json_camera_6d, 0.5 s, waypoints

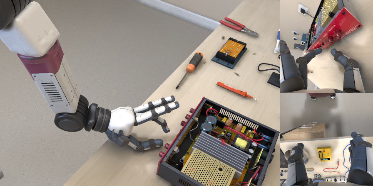R -353 213 438, -6 70 71, 57 -56 60, 126, tips 0 -75 145, 23 74 147, 0 74 147, -23 74 147. L 54 110 721, 92 28 28, -37 86 34, 23, tips 0 21 145, 23 -102 130, 0 -20 146, -23 -97 134. Camera 630, 5 -70 -71
{"right": {"position": [-0.353, 0.213, 0.438], "rotation": [-0.817, -0.441, 0.372, 0.574, -0.559, 0.598], "gripper": 0.126, "thumb": [0.000, -0.075, 0.145], "index": [0.023, 0.074, 0.147], "middle": [0.000, 0.074, 0.147], "ring": [-0.023, 0.074, 0.147]}, "left": {"position": [0.054, 0.110, 0.721], "rotation": [0.150, 0.420, -0.895, -0.367, 0.865, 0.344], "gripper": 0.023, "thumb": [0.000, 0.021, 0.145], "index": [0.023, -0.102, 0.130], "middle": [0.000, -0.020, 0.146], "ring": [-0.023, -0.097, 0.134]}}

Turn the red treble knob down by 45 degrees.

{"right": {"position": [-0.354, 0.213, 0.438], "rotation": [-0.817, -0.441, 0.372, 0.574, -0.559, 0.598], "gripper": 0.126, "thumb": [0.000, -0.075, 0.145], "index": [0.023, 0.074, 0.147], "middle": [0.000, 0.074, 0.147], "ring": [-0.023, 0.074, 0.147]}, "left": {"position": [0.055, 0.128, 0.703], "rotation": [0.166, 0.440, -0.882, -0.354, 0.862, 0.363], "gripper": 0.023, "thumb": [0.000, 0.021, 0.145], "index": [0.023, -0.103, 0.129], "middle": [0.000, -0.019, 0.146], "ring": [-0.023, -0.103, 0.129]}}
